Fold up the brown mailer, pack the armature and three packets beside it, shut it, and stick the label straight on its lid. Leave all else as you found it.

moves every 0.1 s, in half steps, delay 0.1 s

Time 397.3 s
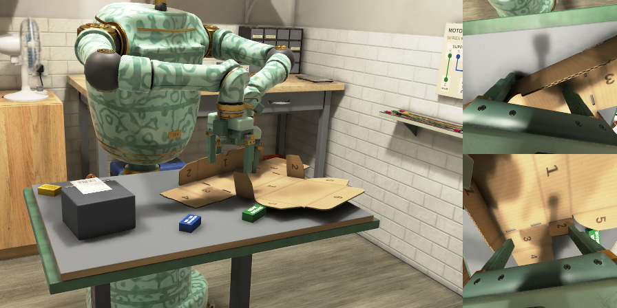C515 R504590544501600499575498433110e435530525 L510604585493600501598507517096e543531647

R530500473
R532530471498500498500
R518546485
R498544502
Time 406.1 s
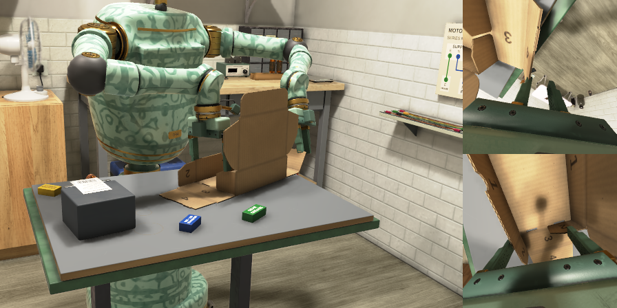C515 R493594554508599493574489433105e426532523 L561595608515590459563523574031e561527699

hold
hold
L504488501501500504500
L516466510499500504500
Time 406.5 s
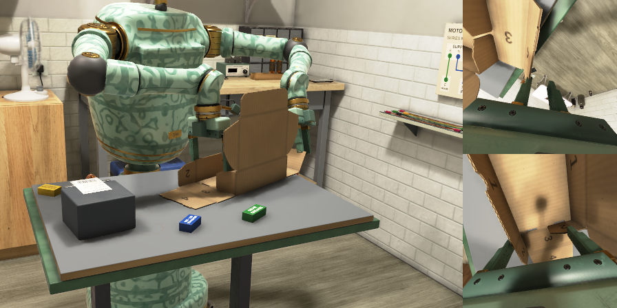C515 R493594554508599493574489433105e426532523 L561595608515590459563523574031e561527699

L525464520497500505500
L529482530495500505497
L532514540493500505500
L533544546493500505500
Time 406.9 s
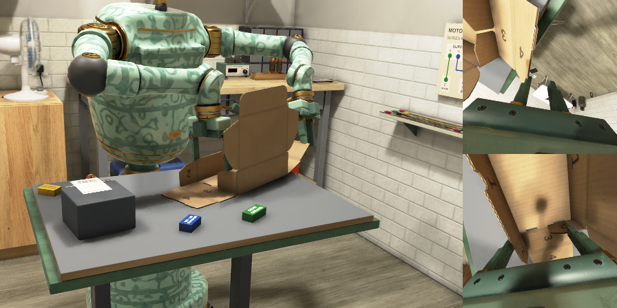C515 R494593555509599494574489434105e426532523 L565590611511589456563528573034e560525705

L520564527495500505500
L500568500e499526492
L495544491498500502500
L497516494
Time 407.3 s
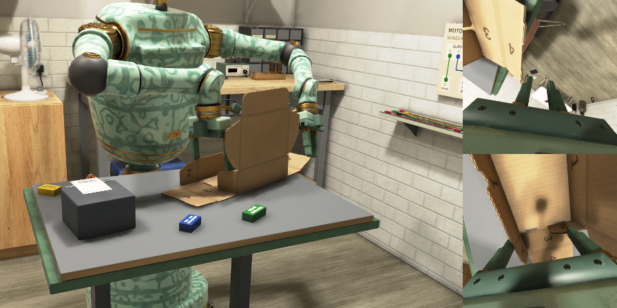C515 R493594555509599494575490435105e426533523 L568602617508588452561533572030e559531711

hold
hold
hold
L494498487
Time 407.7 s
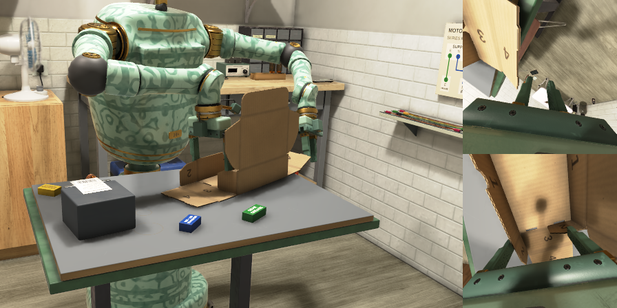C515 R493594555509599494575490435105e426532523 L568604617508587452561534571030e559531710

L486494474502502500500
L481482468
L477472469504500497503
L475472467507500493500
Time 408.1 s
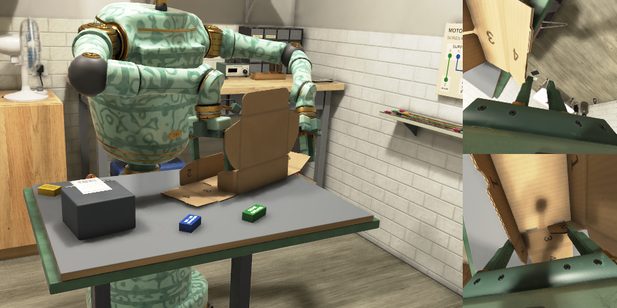C515 R493594555509599494575490435105e426532523 L565602613508588452562533571029e559531707

L475480467509500493500
L485490478
L495498491
hold
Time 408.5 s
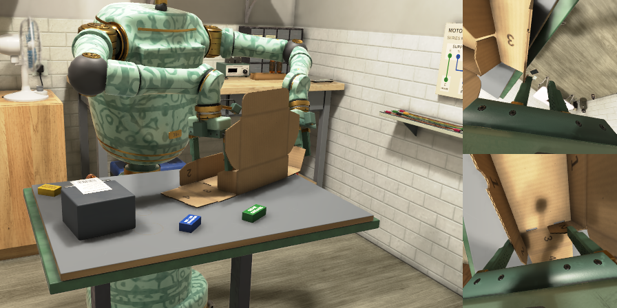C515 R493594555509599494575490435105e426532523 L561597607512589456563527573032e560528700

hold
L488500488495500505510
L478496477489500510522
L476486473482500517500
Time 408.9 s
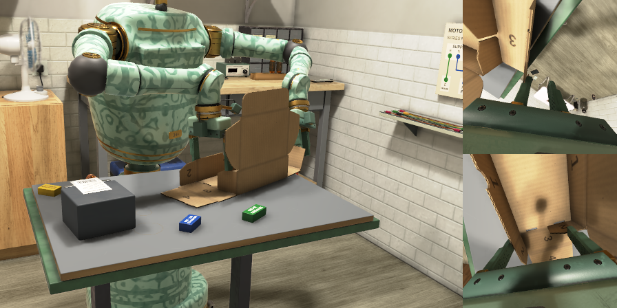C515 R493594555509599494575490435105e426532523 L560596606511589455562529572037e560528700

L475478471477500522506
L471478466473500522500
L465482459473500522500
L463488455473502524500
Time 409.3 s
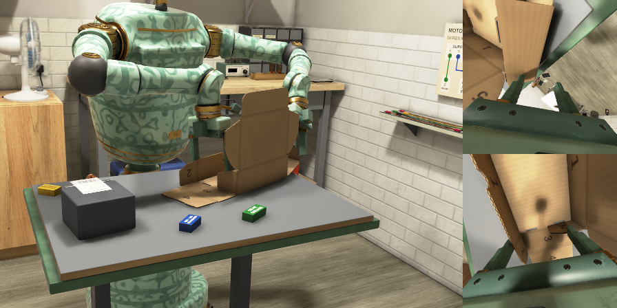C515 R493594555508599494575490435105e426532523 L553591599497579439555552565060e560532703

L461496453477502520492
L461500453494500503500
L463502455512498486493e504488435
L463500455520496475500e502478417
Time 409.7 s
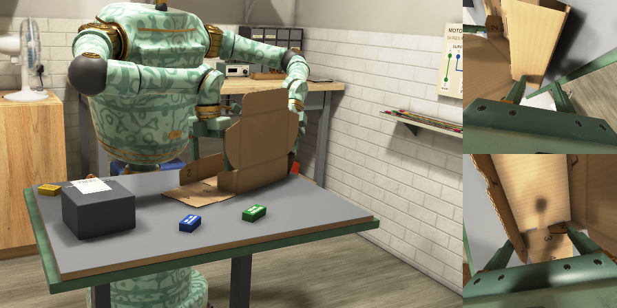C515 R493594555508599494575490435105e426532523 L546590591490571430550564558052e559536699

L465498459522494468497
R494524499 L477500471519492467500
L492506485517492465500
R494522501 L499508492515494465497
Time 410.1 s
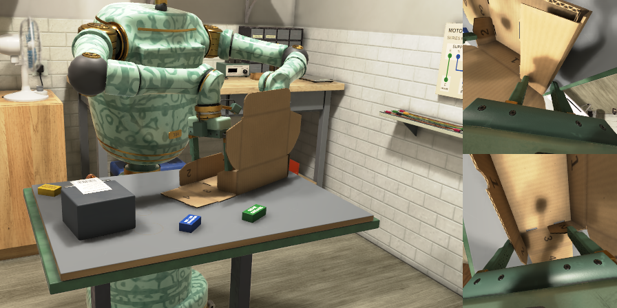C515 R493594555508599494575490435105e426532523 L539590583509580441559543568044e559532682

L501510496515496465494
L501512496515496465500
L499516496513498466497
L502528500512498470500
